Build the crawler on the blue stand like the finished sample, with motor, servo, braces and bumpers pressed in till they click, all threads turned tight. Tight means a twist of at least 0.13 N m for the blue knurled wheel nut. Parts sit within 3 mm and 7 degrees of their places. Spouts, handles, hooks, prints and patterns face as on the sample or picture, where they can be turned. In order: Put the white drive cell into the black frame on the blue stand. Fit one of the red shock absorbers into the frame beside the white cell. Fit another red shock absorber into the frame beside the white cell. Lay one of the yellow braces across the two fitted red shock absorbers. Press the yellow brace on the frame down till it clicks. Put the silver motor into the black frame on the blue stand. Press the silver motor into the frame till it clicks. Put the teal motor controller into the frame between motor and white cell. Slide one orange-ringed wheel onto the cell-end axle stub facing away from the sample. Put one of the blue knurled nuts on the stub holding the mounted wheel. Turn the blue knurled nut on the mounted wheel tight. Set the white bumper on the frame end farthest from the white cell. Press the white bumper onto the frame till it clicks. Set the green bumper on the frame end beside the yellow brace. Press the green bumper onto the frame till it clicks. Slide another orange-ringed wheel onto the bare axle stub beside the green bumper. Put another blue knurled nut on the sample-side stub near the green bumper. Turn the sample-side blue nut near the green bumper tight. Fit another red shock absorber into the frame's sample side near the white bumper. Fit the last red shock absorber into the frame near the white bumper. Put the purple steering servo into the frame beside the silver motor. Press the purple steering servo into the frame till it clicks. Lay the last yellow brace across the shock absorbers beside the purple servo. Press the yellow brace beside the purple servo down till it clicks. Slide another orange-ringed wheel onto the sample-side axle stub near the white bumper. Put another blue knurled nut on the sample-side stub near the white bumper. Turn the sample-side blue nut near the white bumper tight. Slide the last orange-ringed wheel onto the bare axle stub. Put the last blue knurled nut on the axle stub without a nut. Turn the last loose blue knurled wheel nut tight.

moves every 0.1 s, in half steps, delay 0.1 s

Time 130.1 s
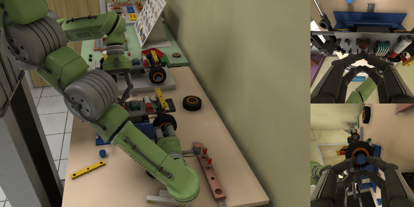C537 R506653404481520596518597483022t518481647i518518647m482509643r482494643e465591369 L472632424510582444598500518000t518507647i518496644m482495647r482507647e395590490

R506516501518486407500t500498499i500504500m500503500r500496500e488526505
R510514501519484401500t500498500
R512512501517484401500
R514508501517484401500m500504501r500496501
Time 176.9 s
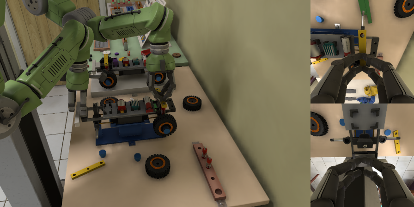C537 R435638422484599499517502402000t517491643i518507643m482513646r482487646e410595358 L506631429504599484598498518000t518504646i518494646m482495647r482506647e436583472

Rt502487506i500512504
Rt503486507i500513505m500501500
Rt503485507i500514505
Rt503484507i500515505
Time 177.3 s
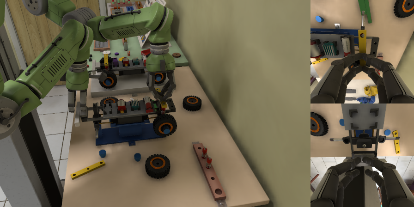C537 R435638422485599499517502402003t518490644i518509644m482514647r482485647e410595357 L506631429505599484598498518000t518504646i518494646m482495647r482506647e436583472

R505520492t503481507i500516505m500502500r500499500 L500516502t500496498i500508497m500509496r500491496
R505508492t503480506i500517505 L500504502t500502500i500501499m500502498r500498498
R505500494t503480506i500516505m500501500 L500494500t500508500i500493500m500493499r500506499
R504494498t502482504i500513504 L502486500t500510501i500490501m500490500r500510500
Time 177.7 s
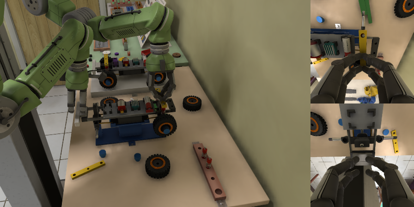C537 R436637421484599498517501402024t520481649i518520648m482516647r482485647e410594358 L506630429504599484598499518000t518508646i518493646m482493646r482507647e436582472

R506488501t501485502i500511502m500503500r500497500 L499478508
R516476499498502502500t499495500i500502500 L494470520500498500500
R535470495496510500500t498508497i500494497r500497500 L491470533500488502500t500504500i500496500m500496500r500504500
R559472489494524497500t498513496i500491497 L487480551501470506500i500497500m500496500r500503500
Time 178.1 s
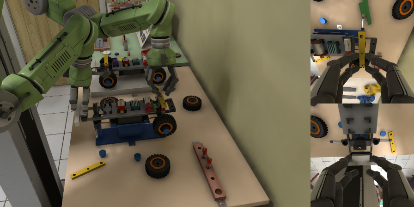C537 R440632420482598497514500401041t520470650i518527649m482518647r482482647e408590361 L506625433503599483598500521015t518516647i518484647m482485647r482516647e435580473

R575480487495540493500i500492498 L486492563503452510500
R579486487493554491500 L489502561503434512500
R577492489491564491500 L491506553505424512500i500499500
R573494488491570489500t500501500 L492508547505420512500
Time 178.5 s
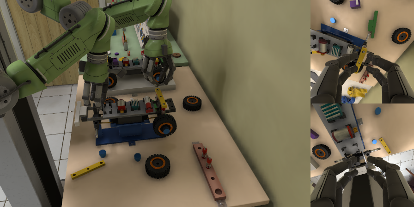C537 R456629418485599498478495403023t519480647i518519647m482519647r482481647e408586372 L504624445502599487579506561020t518518647i518482647m482481647r482518647e431578477

R573496486493570489500 L492508541505420512500
R571498486493570489500 L493510539507418511500e491496507
R571500488493570489500 L491512539507418509500e491506507
R571500488495572490500 L492512541505418508500e491506507
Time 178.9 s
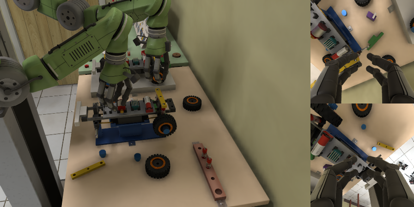C537 R472629415491600499432493427022t519481647i518519647m482519647r482481647e413586379 L502626454501600492529508595020t518518647i518482647m482481647r482518647e428577479

R571498488497570490500 L493514539505418508500e493502507
R571498488497570490500 L493514539507418507500e493506505
R577500487497568490500e542498522 L491518537508418505500e492510505
R588500486499562492500e552494523 L493520536508418505500e494508503
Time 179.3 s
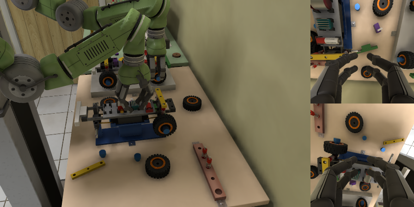C537 R488629412496600500405496470022t519481647i518519647m482519647r482481647e421587385 L501629463500600496470503595020t518518647i518481647m482481647r482518647e427578480

R602500483501546492500 L493524534508418505500e494498503
R616502480501526494500 L493528532508418503500e494502503
R626506479e559508515 L493530530508418501500e494510503
R628510479 L494530528508418501500e496510504
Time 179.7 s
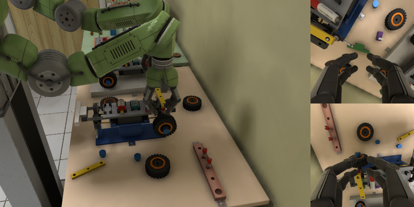C537 R512629408500600501400500493022t519481647i518519647m482519647r482481647e440586390 L500635470498600501421497561020t518518647i518481647m482481647r482518647e425579481

R612514482 L494532524508418499500
R579516487 L494536522508418499500
R543518494 L494538520508420497500
R518516498 L492544517508422497500
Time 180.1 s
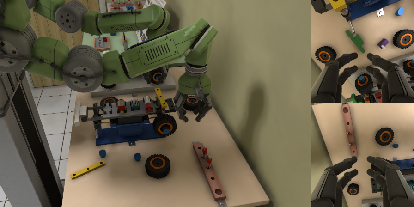C537 R531633404499600500400499493022t519481647i518519647m482519647r482481647e456585392 L500643475496600506400496505020t518518647i518481647m482481647r482518647e425580482

R504510500 L491550513508428497500
L495556512508442497500
L497552508506460497500
L498540504502478496500
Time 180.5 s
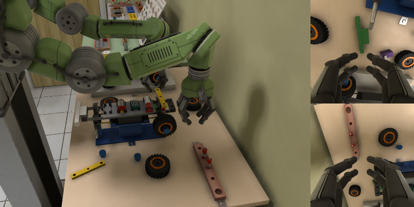C537 R531635404500600500400500492022t519481647i518519647m482519647r482481647e457586392 L499654478495599510408499462020t518518647i518481647m482481647r482518647e426582482

L498526502500492498500
R498500500 L498512500500498498500
hold
hold
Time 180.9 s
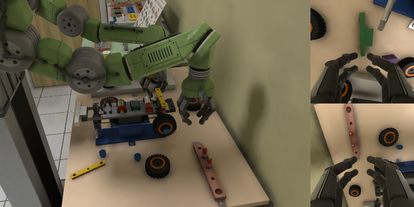C537 R532635404500600500400500492022t519481647i518519647m482519647r482481647e456586392 L498658478495599510409500458020t518518647i518481647m482481647r482518647e425583482

hold
hold
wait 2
R496498500
R494496499
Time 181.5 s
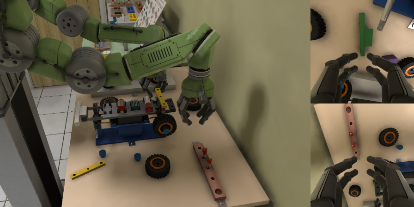C537 R531635404500600500400500492022t519481647i518519647m482519647r482481647e456586392 L498658478496599510409500458020t518518647i518481647m482481647r482518647e425583482

hold
hold
hold
Re502488500 L498506502e506490501
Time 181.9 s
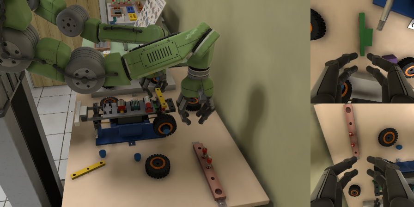C537 R531635404500600500400500492022t519481647i518519647m482519647r482481647e456586392 L498658478496599510409500458020t518518647i518481647m482481647r482518647e425583482

L498514502500498500500e506492501
Re500494500 L498526502500496500500e506504501
L496538502500494500500
L498538502500494500500
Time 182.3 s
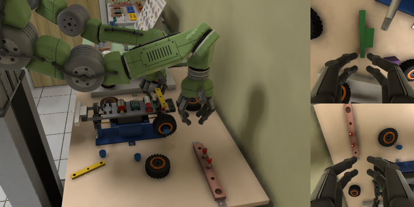C537 R531635404500600500400500492022t519481647i518519647m482519647r482481647e456584392 L498663478495599509410500456020t518518647i518481647m482481647r482518647e427583482

L496538502
L496530502
L496518502t500497500i500503500m500503500r500496500
L498508502t500495500i500505500m500505500r500494500
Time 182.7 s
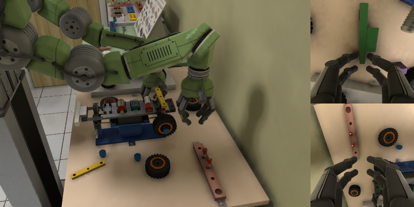C537 R531635404500600500400500492022t519481647i518519647m482519647r482481647e456584392 L498670478494599509411499455020t518518647i518482647m482482647r482518647e428585482

Lm500505500
L498500500t500495500i500505500m500505500r500494500
Lt501500500i500501500m500506500r500494500
Lr500494500
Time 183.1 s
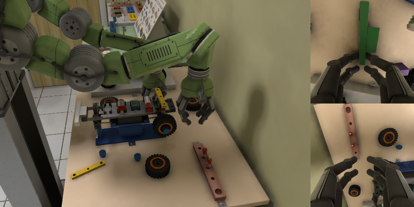C537 R531634404500600500400500492022t519481647i518519647m482519647r482481647e456584392 L498670478495599509411499455013t518514647i518485647m482488647r482511647e428586482

Lt500501500m500506500r500494500
Lm500506500r500495500
Lt500498499i500502499m500502499r500498499
L498500500t500490496i500514494m500512494r500487493
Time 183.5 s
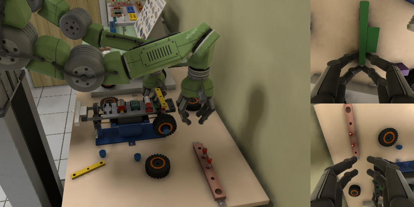C537 R531635404500600500400500492022t519481647i518519647m482519647r482481647e456584392 L498670478494599509411499455011t519513646i518486646m482493646r482505646e428586482

Lt500482492i500525488m500523486r500476485
Lt500477488i500532482m500530480r500469479
Lm500529482r500471481
hold
Lt500479489
hold
L498496500
L498490500
